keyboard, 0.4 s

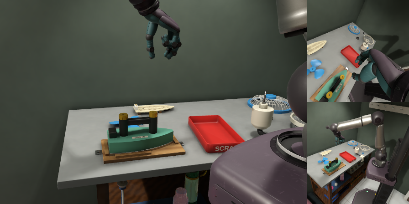R 22 115 782, -9 99 13, 91 2 42, 35, tips 15 22 125, 23 72 126, 6 72 125, -10 40 66, -21 39 59. Base. Camera 426, 0 32 95, 100 -1 0

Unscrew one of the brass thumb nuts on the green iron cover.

> d1 B 13 14 -0.1
